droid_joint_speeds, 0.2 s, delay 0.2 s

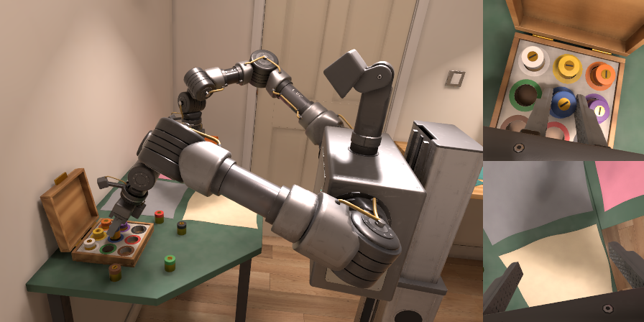R joints 126 29 -128 90 -72 31 145, 570 -304 150, 0 0 -100, 0 -100 0, 110. L joints 110 -3 -124 76 -59 0 -3, 678 45 59, 47 5 -88, 12 -99 0, 28. Torso joints 599. Base. Camera 204 772 642, 15 -90 -40, -98 -19 7

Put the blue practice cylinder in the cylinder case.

[0.00, 0.00, 0.00, 0.00, 0.00, 0.00, 0.00, 0.00, -0.03, -0.01, -0.01, 0.00, 0.01, -0.03, 0.00, 1.00, 0.000, 0.000, 0.000, 0.00]
